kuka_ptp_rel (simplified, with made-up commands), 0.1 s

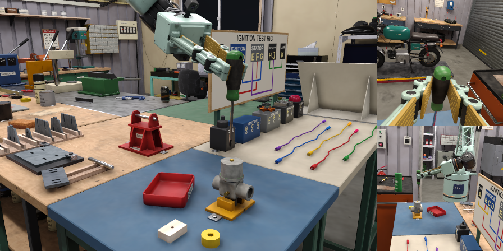R joints 11 50 82 -69 80 -49, 824 -474 311, -28 -88 -38, -95 30 1, 32. Torso joints 163. Camera 273 -836 359, 73 63 -25, 65 -76 -1

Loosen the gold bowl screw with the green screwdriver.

PTP_REL {A1 0.01, A2 0.09, A3 0.58, A4 -0.38, A5 -0.25, A6 0.62}
GRIP(0.1)
